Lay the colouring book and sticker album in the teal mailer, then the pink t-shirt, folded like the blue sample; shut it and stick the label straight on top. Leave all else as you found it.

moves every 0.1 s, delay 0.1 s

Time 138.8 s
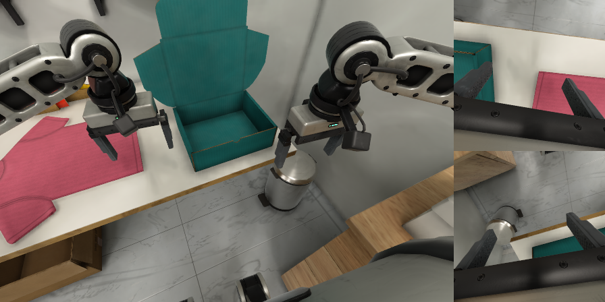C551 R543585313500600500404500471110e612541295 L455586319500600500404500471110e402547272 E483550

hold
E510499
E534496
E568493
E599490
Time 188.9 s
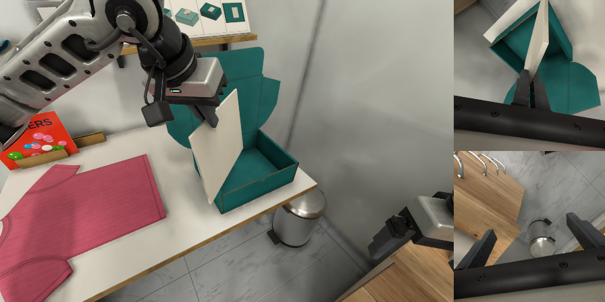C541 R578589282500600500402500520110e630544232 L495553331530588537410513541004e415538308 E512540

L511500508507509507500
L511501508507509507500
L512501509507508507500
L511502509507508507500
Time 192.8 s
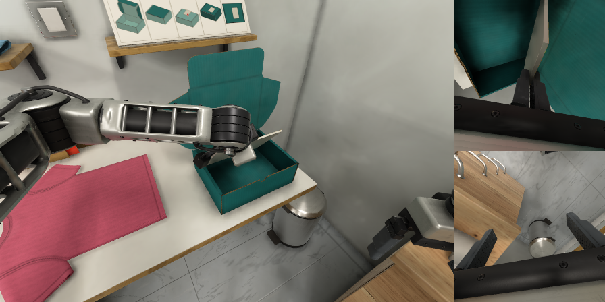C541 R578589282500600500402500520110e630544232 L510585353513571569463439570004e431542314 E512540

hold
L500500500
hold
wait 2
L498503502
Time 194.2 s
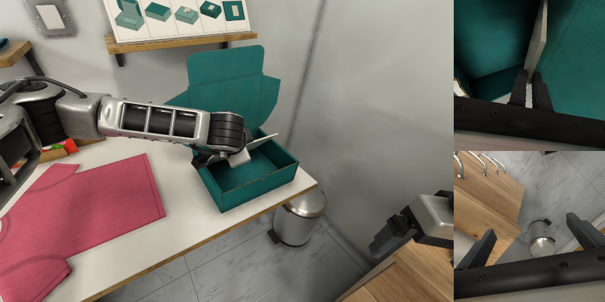C541 R578588282500600500402500520110e630544232 L508589356513571570463438570012e429539314 E512540

L504506494499500500503
L505509492
L505512491499500499504
L505514489498500499500
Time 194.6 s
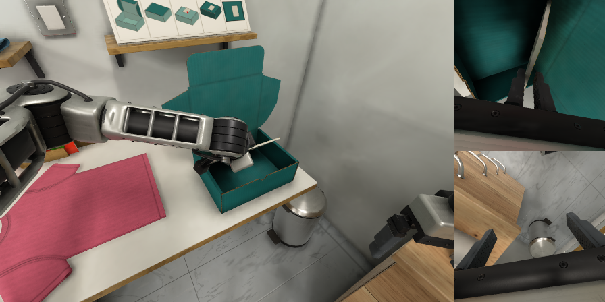C541 R578588282500600500402500520110e630544232 L510592353514571569463440570019e431541314 E512540

L506516489498500499504
L506517490498500499500
L505517491498500499503
L504515493
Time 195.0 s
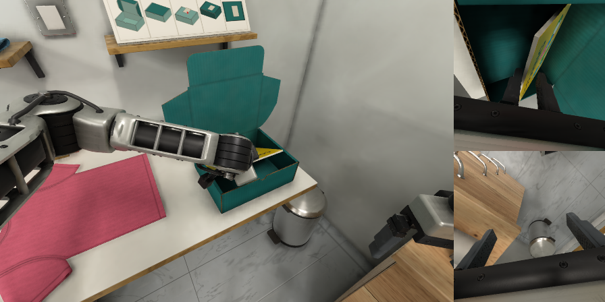C541 R578588282500600500402500520110e630544232 L512599349515573567462442572026e433544314 E512540

L503514494499500500500
L502512496499500499500
L501509497499500499500
L500502496
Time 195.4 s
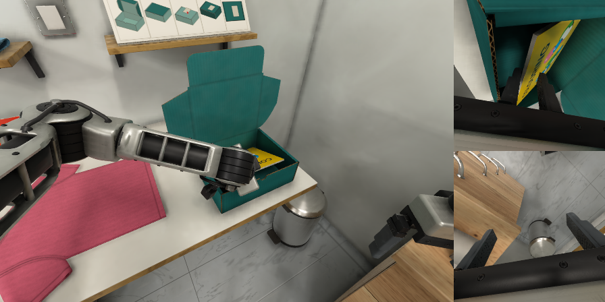C541 R578588282500600500402500520110e630544232 L513605347516574565461444573026e435547314 E512540

L499496495500500500503
L499492494
L498491493
L498490493
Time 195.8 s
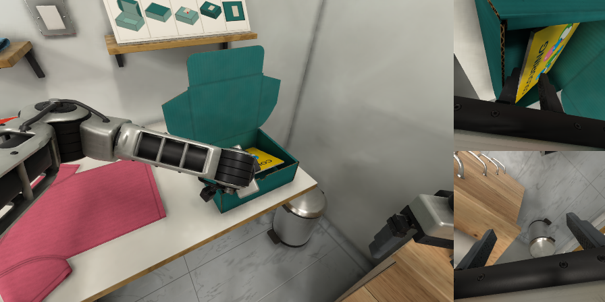C541 R578588282500600500402500520110e630544232 L513603344516574565461444573029e434547314 E512540

L498489493
L498487492
L498484493
L499481494
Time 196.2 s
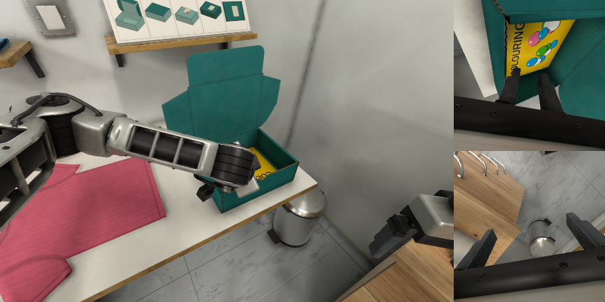C541 R578588282500600500402500520110e630544232 L512597341516574565461444573029e433545314 E512540

L499480495
L499487497
L500496499
hold
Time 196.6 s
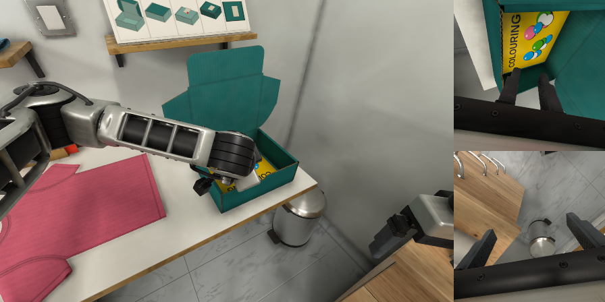C541 R578588282500600500402500520110e630544232 L512591339516574565461444573029e433541314 E512540

hold
L496500502500498500500
L490500504500495499500
L486500506500493499500
L484501507500492499500
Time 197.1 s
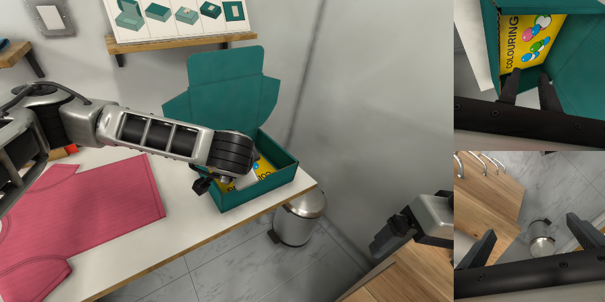C541 R578588282500600500402500520110e630544232 L510591340514574566458444572029e431541314 E512540

L481501507500491498500e489505496
L478500507500489498500
L475500508501488498500
L473501508501487498500
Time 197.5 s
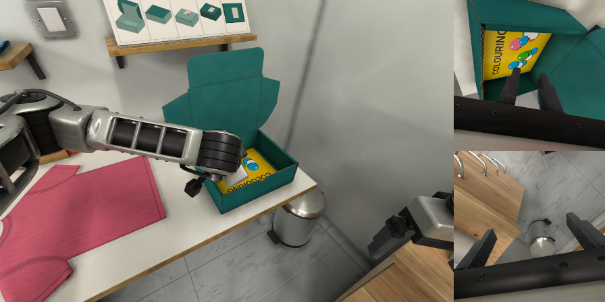C541 R578589282500600500402500520110e630545232 L500592344505574567445445563029e425543312 E512540

L470501508501485498500
L468500509502484497503
L467500509502484497500
L466500508502484497500
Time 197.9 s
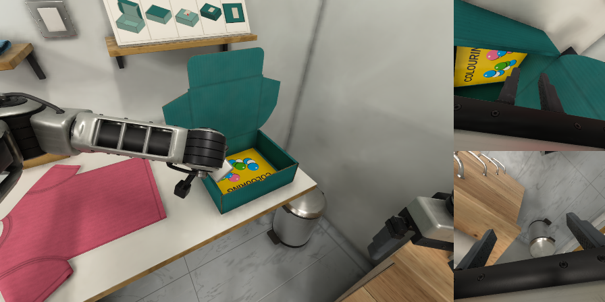C541 R578589282500600500402500520110e630544232 L488592347494572569432446550032e420544310 E512540

L466500507502484497500
L466500506502484497500
L466500505503483497500
L466500505503483498500
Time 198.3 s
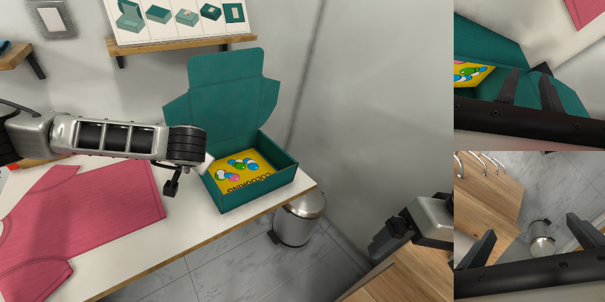C541 R578589282500600500402500520110e630544232 L473592350480571568419449530032e413544307 E512540

L467500505504484498500
L467500504504484497500
L467500503504484497500
L467500503504484497503
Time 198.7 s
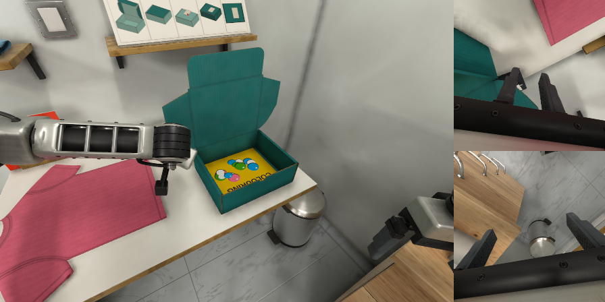C541 R578589282500600500402500520110e630544232 L458592352466568565413452506032e406545303 E512540

L467500503504484497500
L467500502505484498500
L468500501505484498500
L468500501505484498500
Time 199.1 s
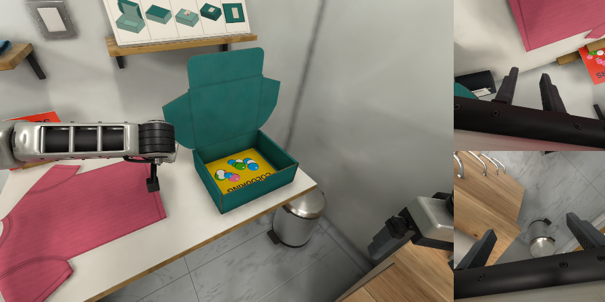C541 R578589282500600500402500520110e630544232 L443592353454566559412456481035e401545299 E512540

L468499501506485498500
L468499500506485497500
L469499500506484497500
L469499500506484498503
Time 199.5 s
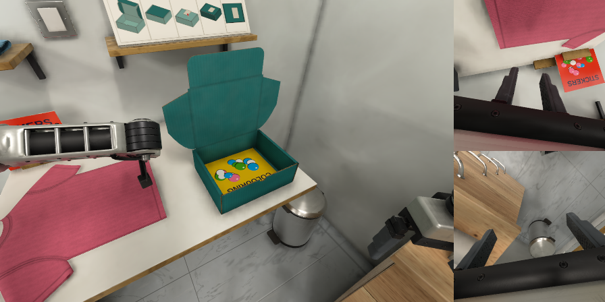C541 R578589282500600500402500520110e630544232 L429592353443563553418462457035e396545294 E512540

L469499499507485499500
L469499499507485498500
L469499499507485498500
L470498498507485498500
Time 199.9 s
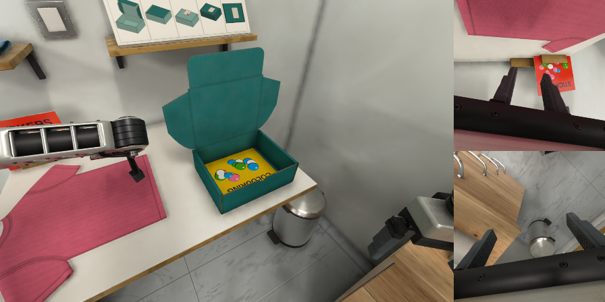C541 R578589282500600500402500520110e630544232 L415592353433560544430470435038e392545290 E512540

L470498497507485499500
L470499497508485499500
L470498497508485499500
L471498496508486499500
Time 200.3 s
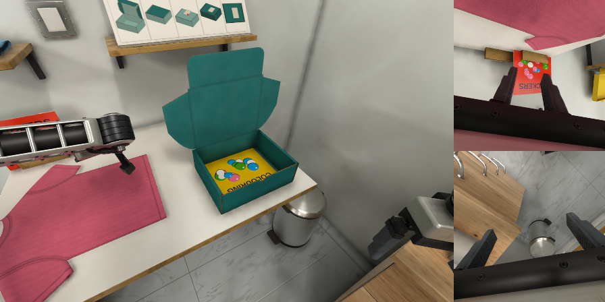C541 R578589282500600500402500520110e630544232 L402591352425557534447480417038e389545287 E512540

L471498495508486499500
L471498495508485500500
L472498494508485500500
L473498494508486500500
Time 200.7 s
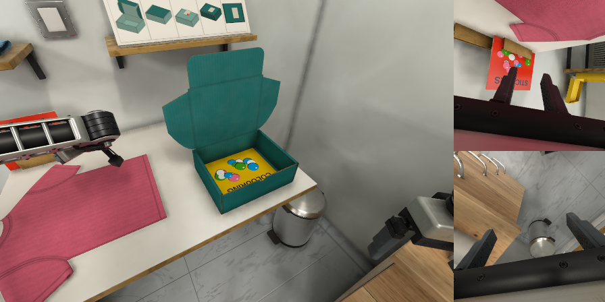C541 R578589282500600500402500520110e630544232 L387590349419554522470493405038e387544283 E512540

L473497493508486500500
L474497493508486500500
L477497493508487501500
L479497493507488501500
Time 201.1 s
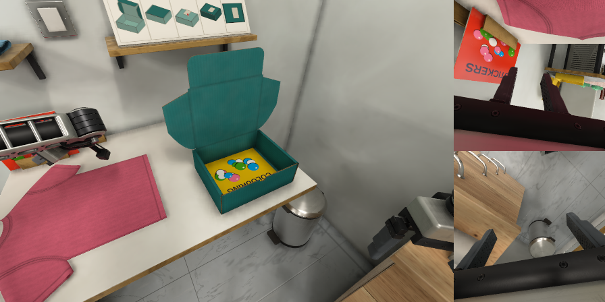C541 R578589282500600500402500520110e630544232 L376589347416552511489504401038e385544281 E512540

L481497493506490501500
L484497494505491501500
L487497494505492501500
L489498495504493501500
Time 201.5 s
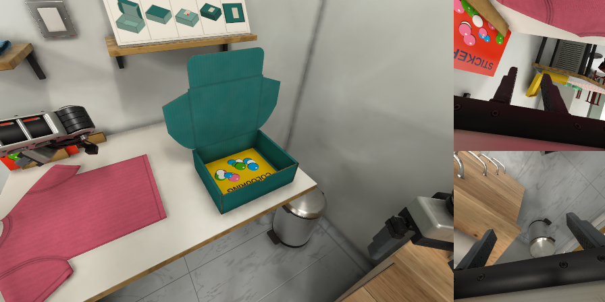C541 R578589282500600500402500520110e630544232 L368588344414550502505514401038e384543280 E512540

L490498495503494501500
L492498496503495501500
hold
hold
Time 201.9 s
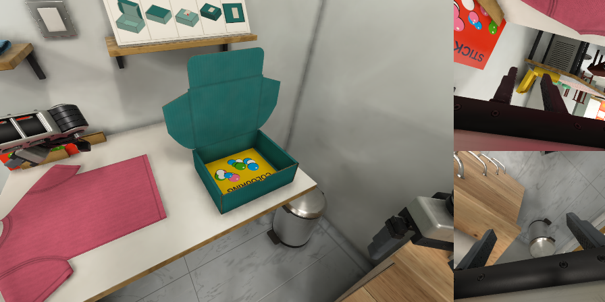C541 R578589282500600500402500520110e630544232 L364587341413549497515519403038e384543279 E512540

L500500500
hold
B502500500
B509500500
B522500500
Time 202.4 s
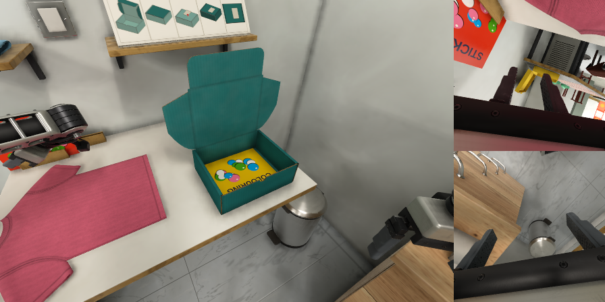C541 R578589282500600500402500520110e630544232 L363587341413549497515520403038e384543279 E512540

B537500500
B548500500
B554500500
B555500500
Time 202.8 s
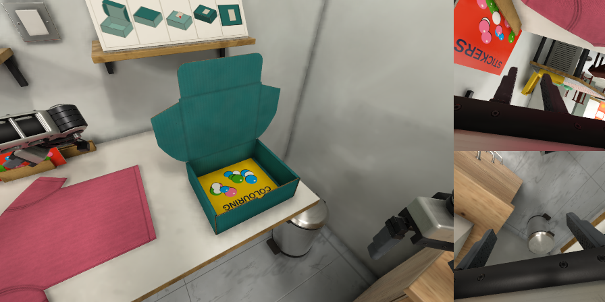C541 R578589282500600500402500520110e629544229 L363587341413549497515520403038e383543276 E512540

B551500500
B542500500
B529500500
B513500500
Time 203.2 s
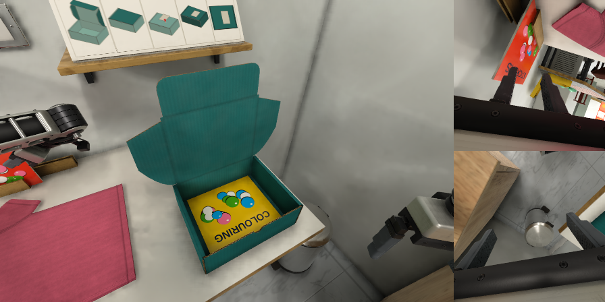C541 R578589281500600500402500520110e629544230 L363587341413549496515519403038e383543276 E512540

hold
hold
hold
hold
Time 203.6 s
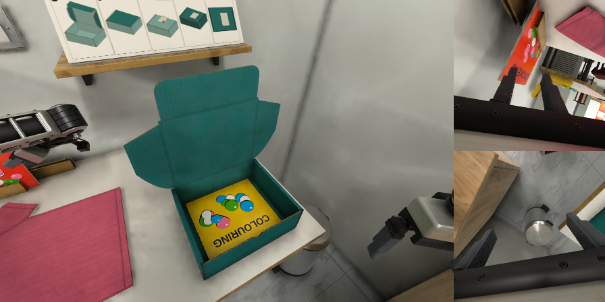C541 R578589282500600500402500520110e630544232 L363587341413549496515520403038e384543279 E512540

hold
hold
E512498
E538495
E571491
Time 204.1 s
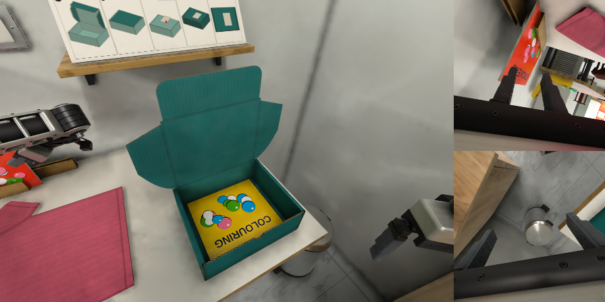C541 R580589279500600500403500523110e630545229 L366587345413549499512520403038e385543282 E514540

E599488
E613486
E610486
E589489
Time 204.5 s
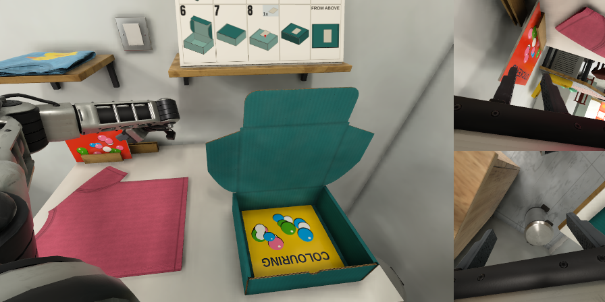C538 R594591243500600500420500561110e619546176 L426588390420549534472520406038e417544324 E537537

E555493
hold
hold
hold
